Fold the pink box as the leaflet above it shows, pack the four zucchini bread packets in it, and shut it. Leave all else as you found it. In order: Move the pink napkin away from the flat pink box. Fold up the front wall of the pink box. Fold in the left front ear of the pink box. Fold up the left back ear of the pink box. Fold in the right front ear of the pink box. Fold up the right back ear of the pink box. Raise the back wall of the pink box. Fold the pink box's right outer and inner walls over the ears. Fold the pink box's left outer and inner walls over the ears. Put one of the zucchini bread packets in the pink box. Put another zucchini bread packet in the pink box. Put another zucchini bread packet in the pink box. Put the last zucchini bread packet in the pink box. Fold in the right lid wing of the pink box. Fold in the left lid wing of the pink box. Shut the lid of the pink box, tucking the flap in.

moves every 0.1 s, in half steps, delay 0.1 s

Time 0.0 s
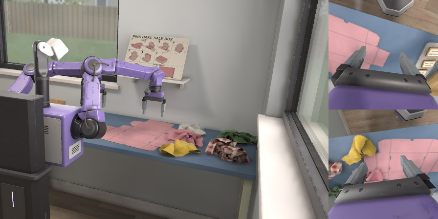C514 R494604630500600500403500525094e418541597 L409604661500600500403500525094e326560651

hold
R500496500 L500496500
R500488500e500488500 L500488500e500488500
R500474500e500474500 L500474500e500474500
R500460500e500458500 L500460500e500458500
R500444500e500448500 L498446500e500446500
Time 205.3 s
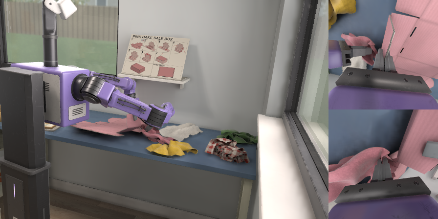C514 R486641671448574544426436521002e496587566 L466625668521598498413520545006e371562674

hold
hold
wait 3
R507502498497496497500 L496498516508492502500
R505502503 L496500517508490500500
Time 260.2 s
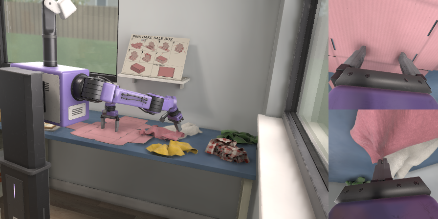C514 R540642685538587531435501576002e494578590 L425653696500600500408500540094e344579688

R553496511512500486500
R543496508511500488500
R527498507
hold
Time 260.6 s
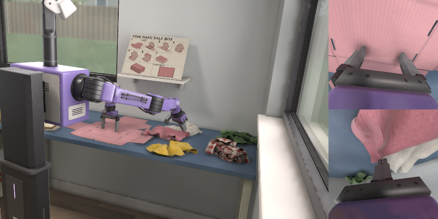C514 R547641687543582536435500576002e494578591 L425653696500600500408500540094e344579688

hold
R503502503
hold
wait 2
R512502503501500496500
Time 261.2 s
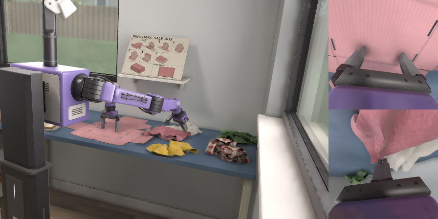C514 R548641687544582537435500576002e494578591 L425653696500600500408500540094e344579688

R523504506503500495500
R539504508507500489500
R553504511512500486500
R561504511514500485500
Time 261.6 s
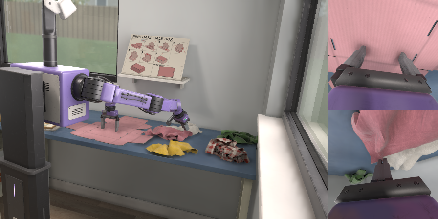C514 R552641687547579539435501576002e493578592 L425653696500600500408500540094e344579688

R565504512514500483500
R565504514514500483500
R565506512514500483500
R555514509512500486500
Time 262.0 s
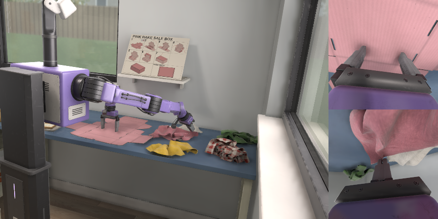C514 R562642689553572545435500576002e491580596 L425653696500600500408500540094e344579688

R546522505509500490500
R533528502
R522526501503500495500
R514520501
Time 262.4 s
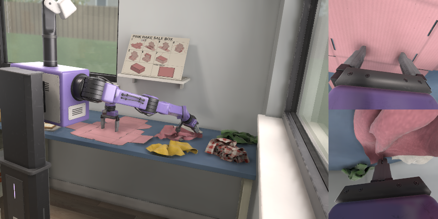C514 R568645689556567548435500576002e486582602 L425653696500600500408500540094e344579688

hold
hold
hold
hold
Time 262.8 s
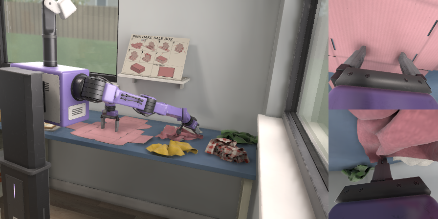C514 R569646689557567548435501576002e485583604 L425653696500600500408500540094e344579688

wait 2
R506500491498502501500
R511496478497504503500
R518490459494508507500
R523486448494512509500e536490445
R527482439493514511500
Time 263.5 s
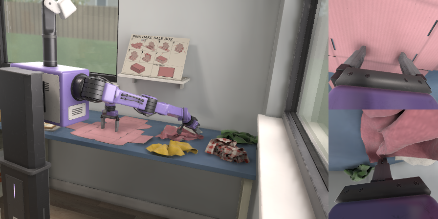C514 R570645686557568546437501578002e488582599 L425653696500600500408500540094e344579688

R528484435493514511500
R531488433494514509500
R533494432494514509500
R535500432494512509500
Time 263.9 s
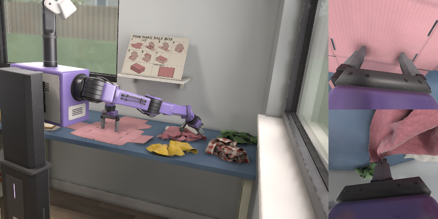C514 R574643676557573539443500582002e493580591 L425653696500600500408500540094e344580688

R536506435494512509500
R533514440494510507500
R529522449494508507500
R522530462494506507500
